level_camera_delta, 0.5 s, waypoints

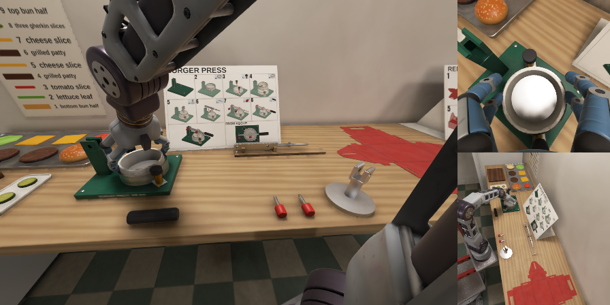R -243 220 367, -41 80 43, 73 0 69, 101, tips 18 -59 146, 18 58 147, -18 59 147, -18 -60 146. Base. Head -21 31. Camera 291, 0 51 86, 100 0 0

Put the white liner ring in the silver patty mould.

R501501500500500500519t500489500i500511500m500489504r500512505 B500500500
